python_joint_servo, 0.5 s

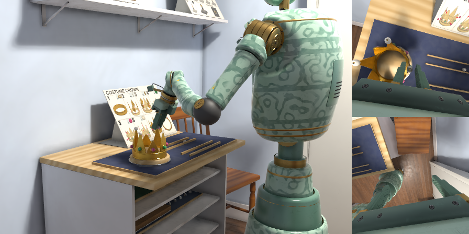R joints 49 86 -24 115 149 -140 82, 351 -448 370, 0 0 -100, 0 -100 0, 110. L joints 25 35 -28 115 63 -111 -108, 481 249 146, 43 0 -91, 0 -100 0, 25. Torso joints 372. Base. Camera -399 1486 438, 53 -83 -17, -84 -54 0
right.servo_j([0.853, 1.493, -0.426, 2.010, 2.600, -2.436, 1.433])
right.gripper.move(0.110)
left.servo_j([0.435, 0.614, -0.496, 2.003, 1.101, -1.930, -1.882])
left.gripper.move(0.025)
torso.move(0.372)
base.move(0.000, 0.000, 0.000)

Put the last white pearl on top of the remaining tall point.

right.servo_j([0.853, 1.492, -0.426, 2.009, 2.600, -2.438, 1.434])
left.servo_j([0.525, 0.493, -0.561, 2.018, 1.145, -2.128, -1.725])
left.gripper.move(0.028)
